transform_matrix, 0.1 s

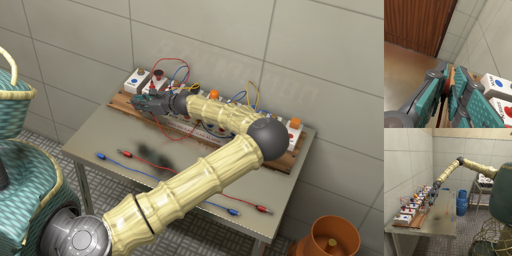R 735 81 990, 2 91 -42, 100 2 8, 13. Base. Camera -319 -665 2198, 62 30 -72, 47 -88 4
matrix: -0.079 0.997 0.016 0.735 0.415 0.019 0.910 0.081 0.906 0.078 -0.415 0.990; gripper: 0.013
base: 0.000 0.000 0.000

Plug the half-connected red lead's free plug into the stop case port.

matrix: -0.171 0.985 -0.019 0.736 0.497 0.103 0.862 0.041 0.851 0.138 -0.507 1.028; gripper: 0.000
base: 0.000 0.000 -0.001
